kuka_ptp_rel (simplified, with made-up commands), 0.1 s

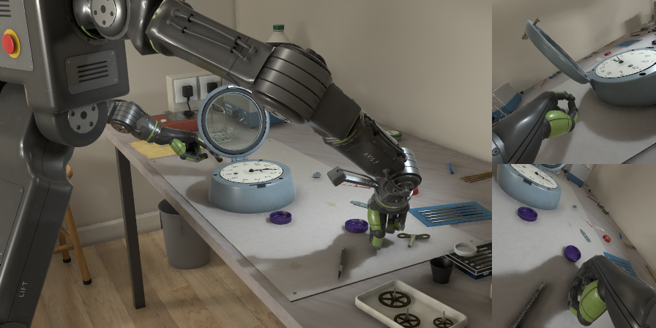R joints -3 74 -32 73 132 -34 -74, 350 -509 1, -5 7 -100, 88 47 -1, 0, tips 17 36 106, 19 55 108, 7 44 68, -10 41 61, -22 41 55. L joints 38 40 -80 99 2 -24 68, 449 42 26, 15 -34 -93, -83 47 -31, 0, tips 33 -78 94, 29 -110 122, 5 -40 64, -10 -38 59, -22 -37 54. Torso joints 470. Base. Camera -638 -989 554, 74 59 -33, 61 -79 -4

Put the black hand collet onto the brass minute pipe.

R: PTP_REL {A1 -0.15, A2 0.20, A3 0.10, A4 0.15, A5 0.14, A6 0.01, A7 0.02}
